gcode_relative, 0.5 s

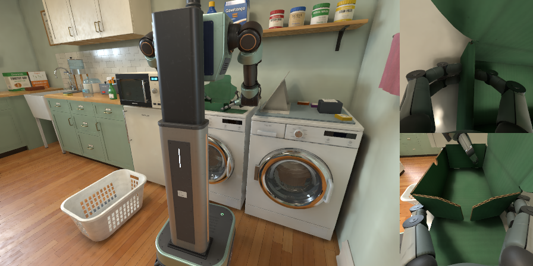R 597 -32 882, 19 90 -41, 98 -19 3, 126, tips 0 -80 143, 12 83 141, -12 79 144. L 674 153 875, 54 -26 -80, -19 -96 19, 18, tips 0 20 131, 12 -14 130, -12 -18 130. Base. Camera -799 -339 1195, 88 33 -35, 35 -94 -3

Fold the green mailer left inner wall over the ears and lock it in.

T1 G91 G1 X0.0 Y0.0 Z0.0 A0.0 B0.0 C0.0 S122.9
T1 M100 (thumb) 0.0 16.3 5.3
T1 M100 (index) 0.0 -12.6 5.6
T1 M100 (middle) 0.0 -13.1 4.4
T2 G91 G1 X0.3 Y-0.4 Z1.6 A-3.9 B1.0 C0.0 S0.0
T2 M100 (thumb) 0.0 -12.7 -6.5
T2 M100 (index) 0.0 6.9 -2.3
T2 M100 (middle) 0.0 8.5 -3.7
